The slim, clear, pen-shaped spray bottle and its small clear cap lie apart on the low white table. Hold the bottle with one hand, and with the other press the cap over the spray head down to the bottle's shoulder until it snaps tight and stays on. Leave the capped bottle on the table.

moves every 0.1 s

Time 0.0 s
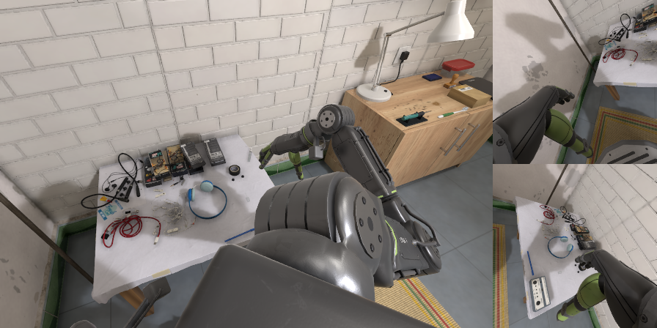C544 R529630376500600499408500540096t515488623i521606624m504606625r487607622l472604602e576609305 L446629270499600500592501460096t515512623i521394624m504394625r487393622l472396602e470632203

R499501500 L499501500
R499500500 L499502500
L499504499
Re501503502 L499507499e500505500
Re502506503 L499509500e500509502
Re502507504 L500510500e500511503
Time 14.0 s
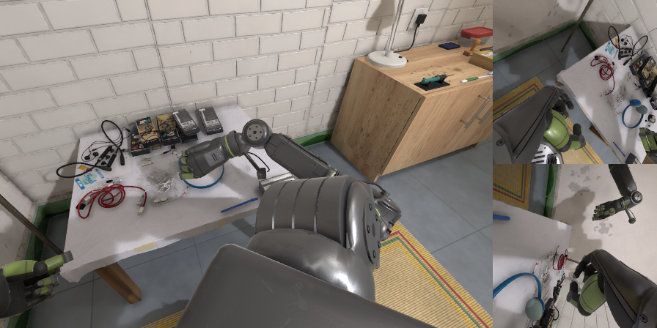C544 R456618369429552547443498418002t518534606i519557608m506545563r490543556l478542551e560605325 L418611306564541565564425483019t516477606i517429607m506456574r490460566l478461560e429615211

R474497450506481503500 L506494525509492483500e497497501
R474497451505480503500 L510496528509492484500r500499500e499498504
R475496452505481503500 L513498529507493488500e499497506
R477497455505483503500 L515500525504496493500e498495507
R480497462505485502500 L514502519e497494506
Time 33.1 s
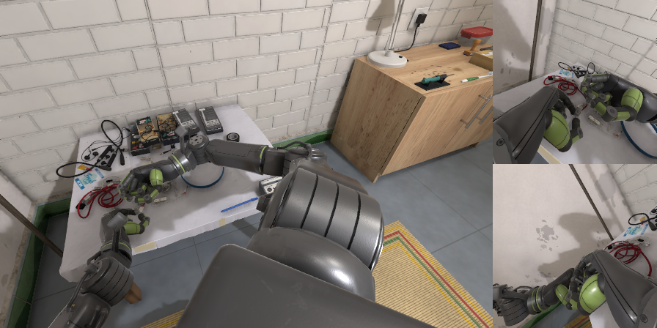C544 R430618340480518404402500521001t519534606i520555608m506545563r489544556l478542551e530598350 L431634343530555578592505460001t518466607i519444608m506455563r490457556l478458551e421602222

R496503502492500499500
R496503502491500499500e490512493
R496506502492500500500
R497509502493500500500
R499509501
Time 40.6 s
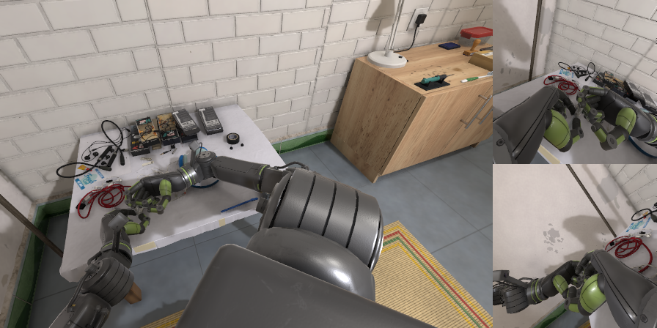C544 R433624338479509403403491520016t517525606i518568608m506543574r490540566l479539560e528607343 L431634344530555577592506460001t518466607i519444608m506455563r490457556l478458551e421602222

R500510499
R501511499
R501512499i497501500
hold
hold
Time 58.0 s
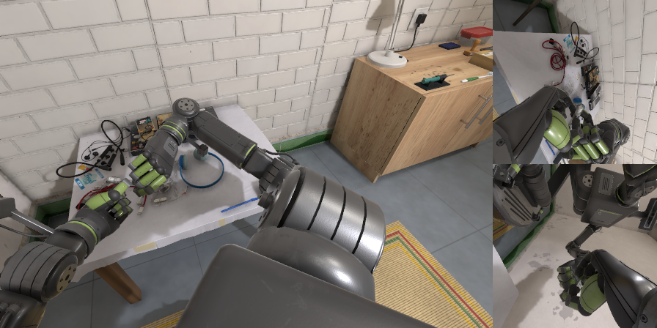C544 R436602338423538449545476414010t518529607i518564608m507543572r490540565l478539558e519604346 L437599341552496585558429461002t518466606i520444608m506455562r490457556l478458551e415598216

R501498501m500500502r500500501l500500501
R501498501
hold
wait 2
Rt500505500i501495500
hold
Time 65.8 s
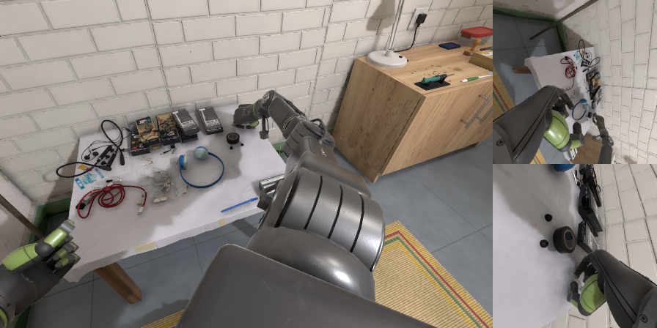C544 R497646452507585552401500514001t517535606i519556608m507544563r490542556l478542551e532586356 L427590310552496585558428462016t517475606i517431608m506456574r490460566l479461559e404595187

R499504499
R499504499
R500500499
R500500499
hold
hold
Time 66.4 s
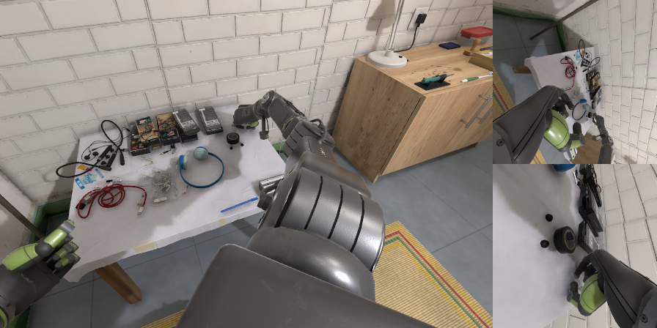C544 R497646452507585552401500514001t517535606i519556608m507544563r490542556l478542551e531586356 L427590310552496585558428462016t517475606i517431608m506456574r490460566l479461559e404595187

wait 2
Rt501504498i501496498
Rt500499500i500499500
Rt500498500i500502500
Rt500496500i500504500
Rt500493499i499511499m500499503r500499502l500499501
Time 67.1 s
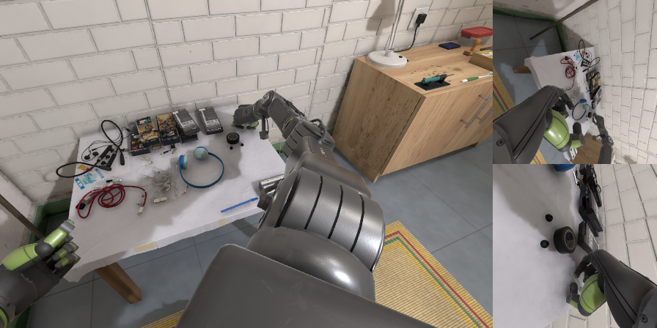C544 R497646452507585552401500514004t518532606i519558608m507544563r490542556l478542551e531586356 L427590310552496585558428462016t517475606i517431608m506456574r490460566l479461559e404595187

Rt499492500i498512499m500499506r500497503l500500503
Rt500497501i499507500m500499507r500499506l500499503
Ri500501500m500500506r500500504l501498506
Rt500502500m499500505r500499503
Rr500500502l500500503
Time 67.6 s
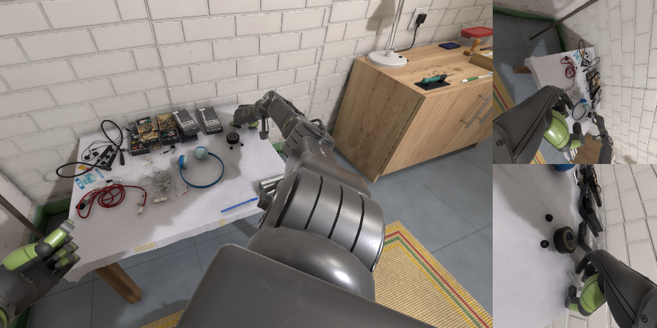C544 R497646452507585552401500514014t517526607i517568607m507543571r490540562l479539557e531586356 L427590310552496585558428462016t517475606i517431608m506456574r490460566l479461559e404595187

Ri500499500r500500502l500500502
Rm500500501r500500502
Rr500500502
R500495499
R500487499
R500478499
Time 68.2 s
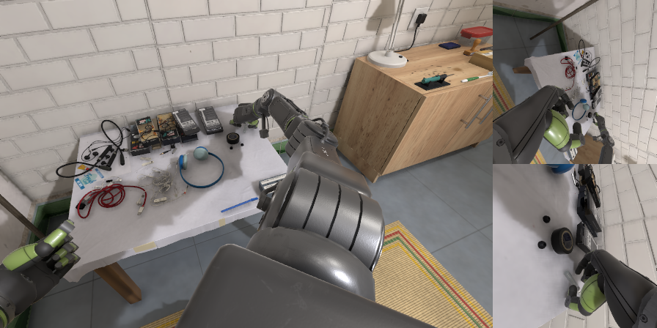C544 R497645452507585552401500514013t517527606i517567607m506543574r490540565l478539559e534585356 L427590310552496585558428462016t517475606i517431608m506456574r490460566l479461559e404595187

R500470497
R500467493
R500467490
R499469486
R499471483
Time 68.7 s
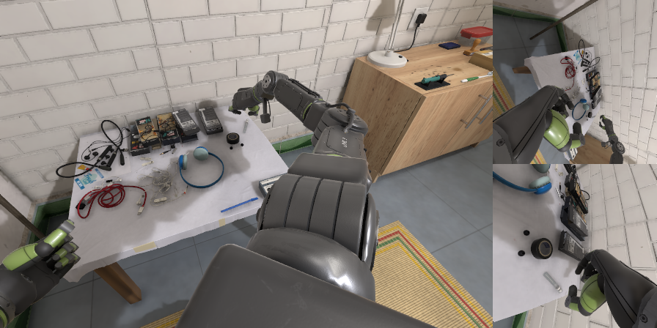C544 R497626448507585552401500515013t517527606i517567607m506543574r490540565l478539559e547577354 L427590310552496585558428461016t517475606i517431608m506456574r490460566l479461559e404595187

R501475483
R502480486
R501486491
R501494495
hold
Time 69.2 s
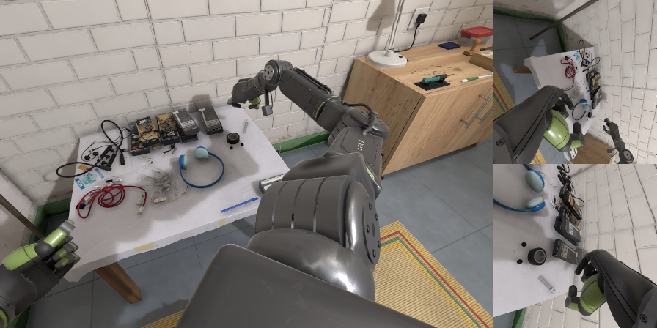C544 R498616442508585552401500515013t517527606i517567607m506543574r490540565l478539559e554576351 L427590310552496585558428461016t517475606i517431608m506456574r490460566l479461559e404595187

hold
R499501500
hold
hold
hold
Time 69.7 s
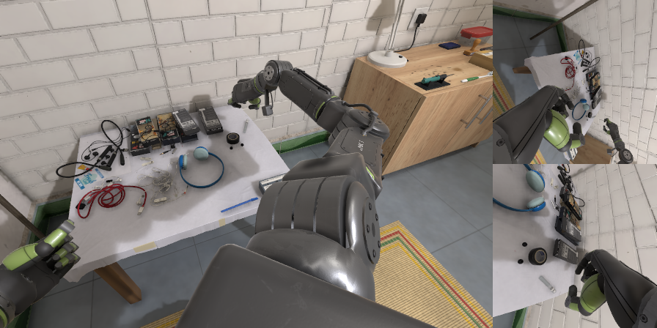C544 R498616442508585552401500515013t517527606i517567607m506543574r490540565l478539559e554576351 L427590310552496585558428461016t517475606i517431608m506456574r490460566l479461559e404595187

hold
hold
hold
hold
hold
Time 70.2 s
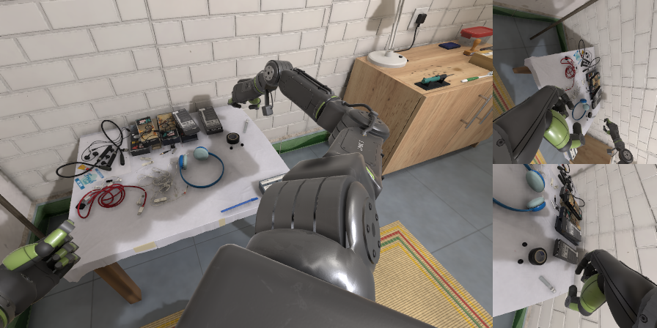C544 R498616442508585552401500515013t517527606i517567607m506543574r490540565l478539559e554576351 L427590310552496585558428461016t517475606i517431608m506456574r490460566l479461559e404595187

done
